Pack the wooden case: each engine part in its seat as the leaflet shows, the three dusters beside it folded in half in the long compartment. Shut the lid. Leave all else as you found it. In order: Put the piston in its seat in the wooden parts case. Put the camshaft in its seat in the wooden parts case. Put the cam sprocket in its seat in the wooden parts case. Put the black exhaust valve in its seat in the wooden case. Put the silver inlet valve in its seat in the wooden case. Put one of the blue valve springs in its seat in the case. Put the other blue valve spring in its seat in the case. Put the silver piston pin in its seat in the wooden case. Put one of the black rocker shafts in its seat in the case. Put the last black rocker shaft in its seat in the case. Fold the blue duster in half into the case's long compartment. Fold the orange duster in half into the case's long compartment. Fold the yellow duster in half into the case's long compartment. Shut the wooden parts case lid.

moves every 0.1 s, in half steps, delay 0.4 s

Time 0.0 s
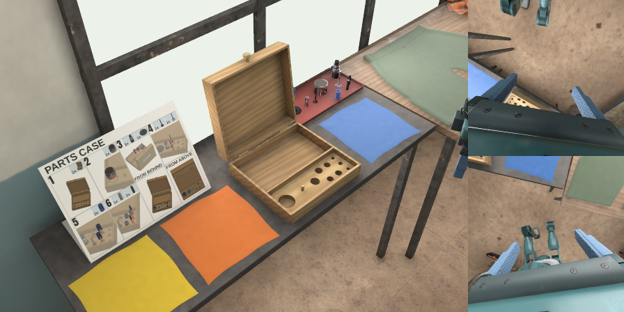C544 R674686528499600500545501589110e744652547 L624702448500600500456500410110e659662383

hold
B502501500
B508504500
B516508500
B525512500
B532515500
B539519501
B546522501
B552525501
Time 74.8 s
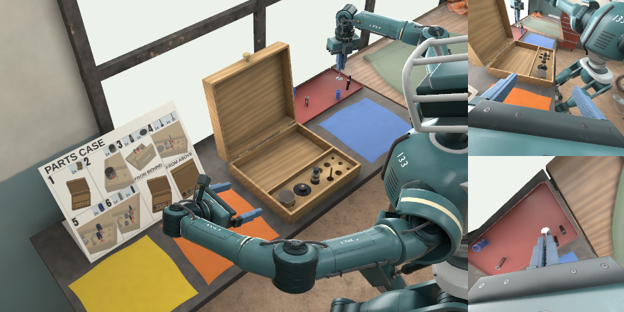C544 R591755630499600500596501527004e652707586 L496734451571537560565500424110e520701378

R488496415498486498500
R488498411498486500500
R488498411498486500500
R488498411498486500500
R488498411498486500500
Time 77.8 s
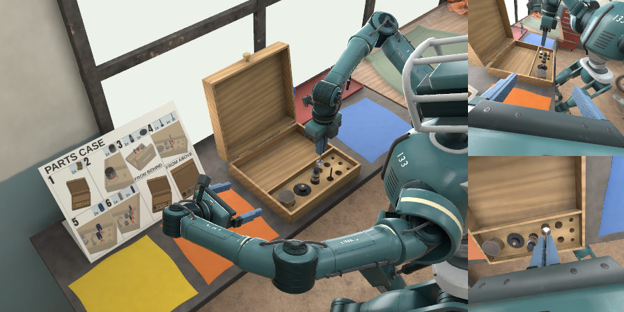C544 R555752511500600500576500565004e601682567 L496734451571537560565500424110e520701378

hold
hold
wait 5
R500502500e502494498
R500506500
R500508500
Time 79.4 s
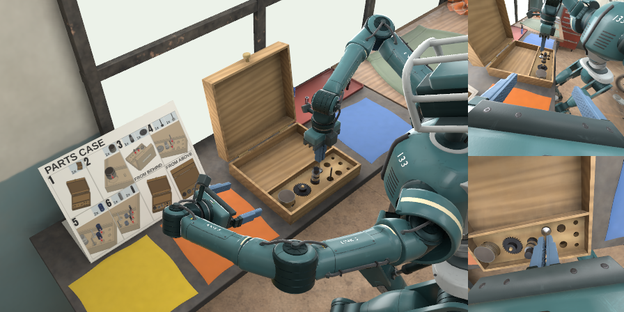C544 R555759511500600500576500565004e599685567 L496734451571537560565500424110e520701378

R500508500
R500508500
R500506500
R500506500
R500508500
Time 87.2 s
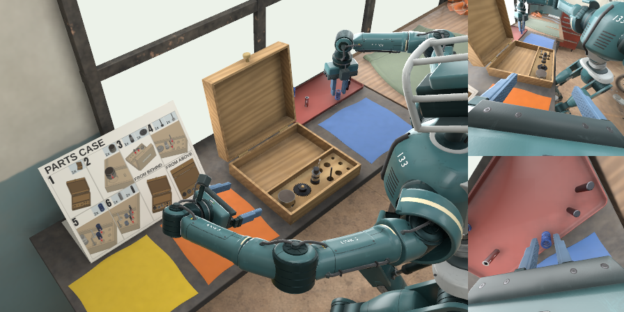C544 R587770609500600500598500518030e657710586 L496734451571537560565500424110e520701378

R500500500
hold
hold
hold
hold
hold
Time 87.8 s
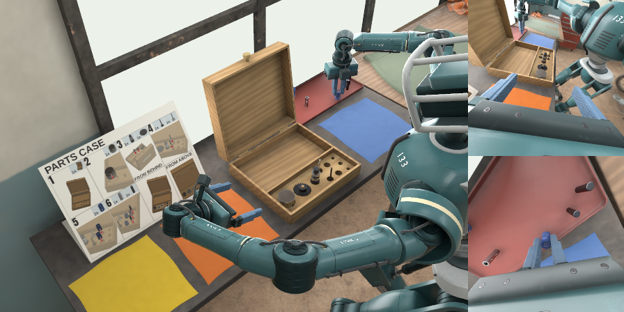C544 R587770609500600500598500518019e657710586 L496734451571537560565500424110e520701378

R500490500
R500478500
R500456500
R499440496
R497436484
R494444467
R492464443
R488482423
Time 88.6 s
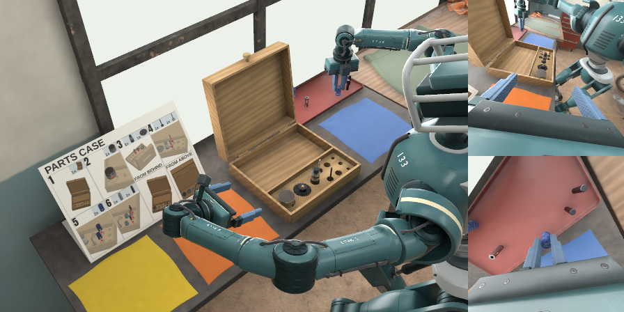C544 R587766609499600500598501518019e658709585 L496734451571537560565500424110e520701378

R488492411
R487496407
R487496407
R485496407
R485496407
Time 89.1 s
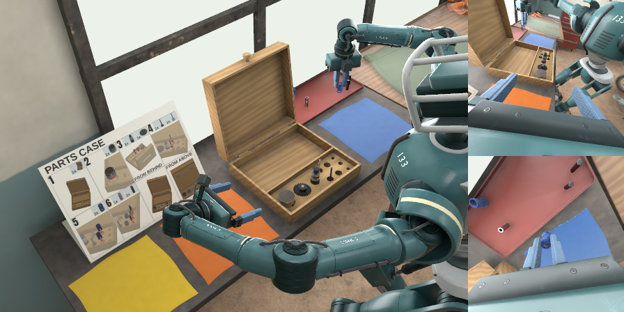C544 R584754595500600500598500518019e658708585 L496734451571537560565500424110e520701378

R485498407
R487498407
R487496407e455464496
R485496407e448462495
R483496408500500500500
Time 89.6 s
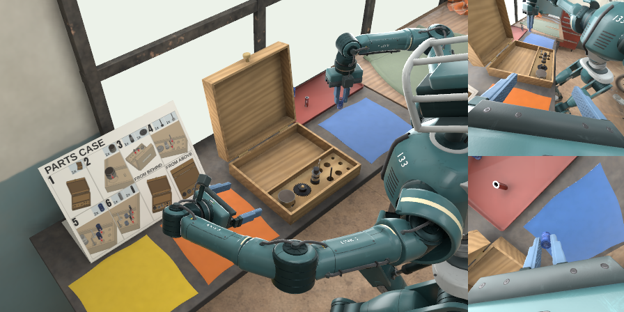C544 R580752571500600500598500518019e654705586 L496734451571537560565500424110e520701378

R479498408
R474500411
R466502415e416462477
R458504416e411462469
R454504417e408468464
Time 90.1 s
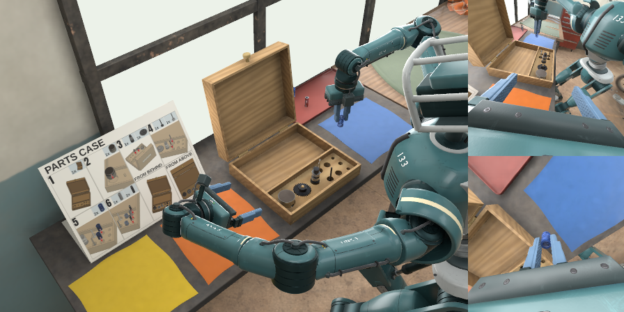C544 R576752546500600501598500518019e642697585 L496734451571537560565500424110e520701378

R457508420e412478461
R467522439498500500500e429492468
R476538460e449504479
R489546482
R495542495
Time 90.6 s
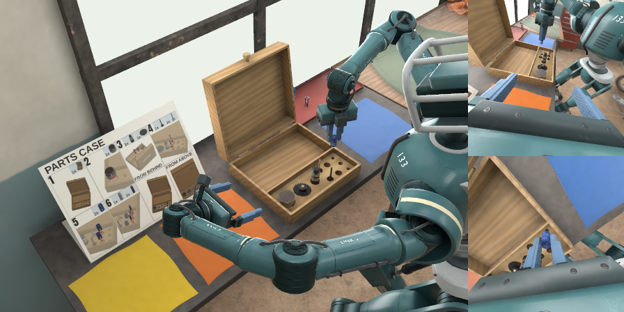C544 R566752524500600501598499518019e619688579 L496734451571537560565500424110e520701378

R500526500
R500512500
R500504500
hold
hold
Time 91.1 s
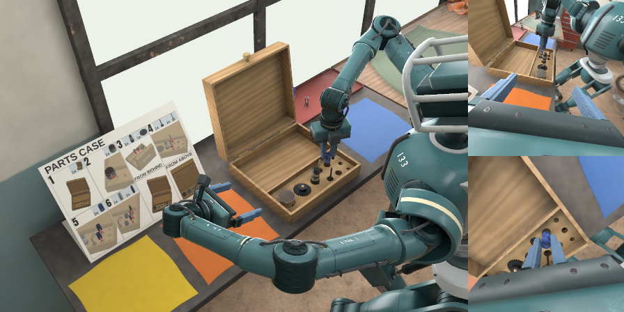C544 R562762516500600500598500518019e606689574 L496734451571537560565500424110e520701378

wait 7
R502504502
R502506502
R500508502
R500506500
R500506500
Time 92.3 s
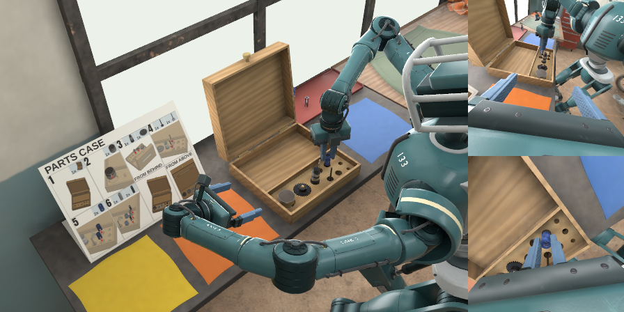C544 R562763516500600500598500518019e606689574 L496734451571537560565500424110e520701378

R500506500
R500506500
R500506500
R500508500
R500508500
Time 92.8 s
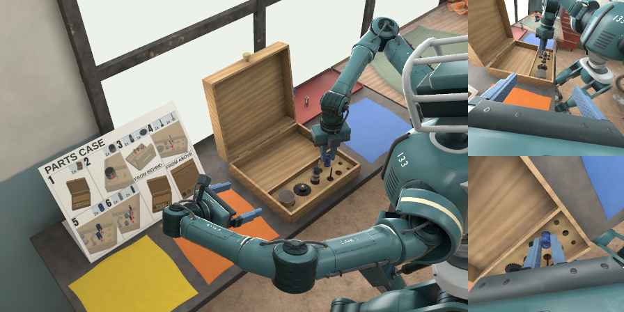C544 R562765517500600500598500518019e606690574 L496734451571537560565500424110e520701378

R500506500
R500506500
R500508500
R500508500
R500506500
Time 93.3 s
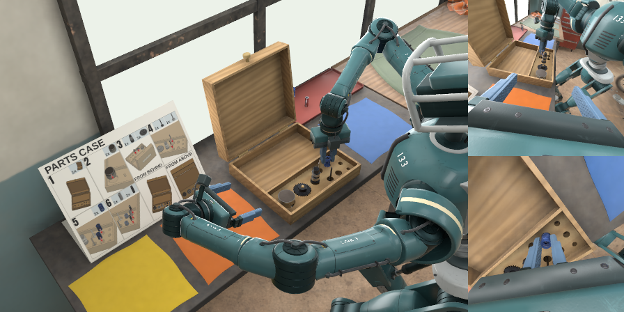C544 R562766517500600500598500518019e605691574 L496734451571537560565500424110e520701378

R500504500
R500504500
hold
R500502498
R500504498
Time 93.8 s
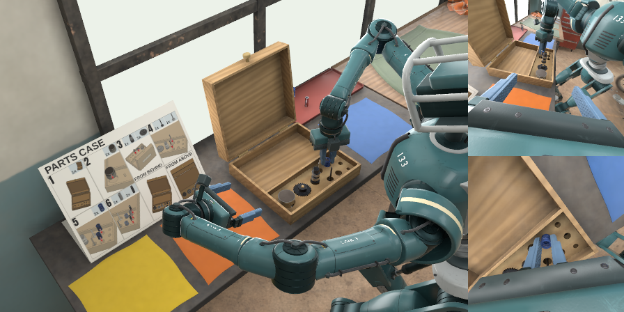C544 R562768517500600500598500518019e605692574 L496734451571537560565500424110e520701378

R500504500
R500504502
R500504500
R500500500
hold
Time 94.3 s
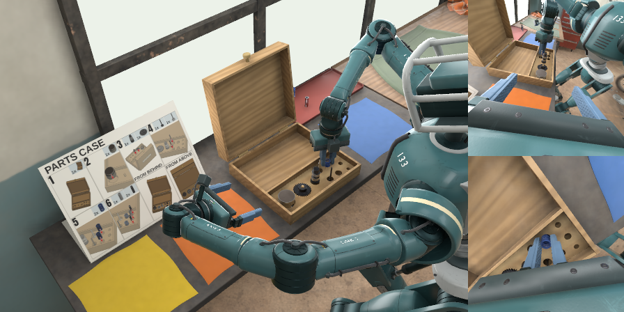C544 R562769517500600500598500518019e604693574 L496734450571537560565500424110e520701378

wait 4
R500500500500500500510
R500500500500500500506
hold
hold
hold
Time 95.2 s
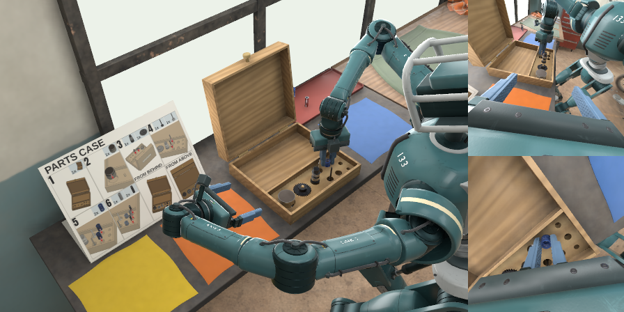C544 R562769517500600500598500518019e604693574 L496734451571537560565500424110e520701378

hold
R500490500
R500478500
R500458500
R500440502
R504432509
R512436520500498500500
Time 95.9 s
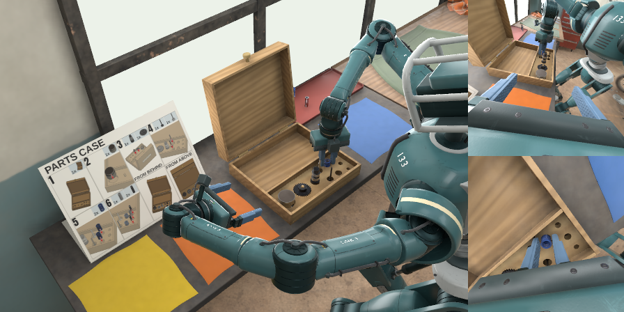C544 R562769517500600500598500518025e604692574 L496734451571537560565500424110e520701378

R524452540500494500500
R533470557500488500503e570502528
R542486572500486500500
R545494577500486498500
R545498579500486498500
